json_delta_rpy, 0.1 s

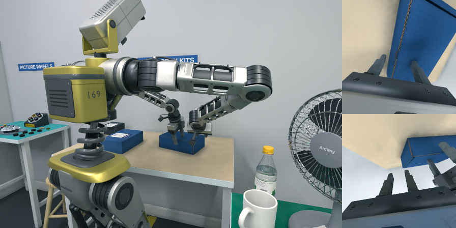R 429 -243 132, 80 18 -58, -22 98 0, 31. L 470 -90 75, 32 -2 -95, 95 -4 32, 69. Base. Camera -439 -567 415, 85 49 -19, 50 -87 -1

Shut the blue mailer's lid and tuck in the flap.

{"right": {"position": {"x": 0.9, "y": 1.0, "z": 0.2}}, "left": {"position": {"x": 0.0, "y": 0.0, "z": 0.8}}}
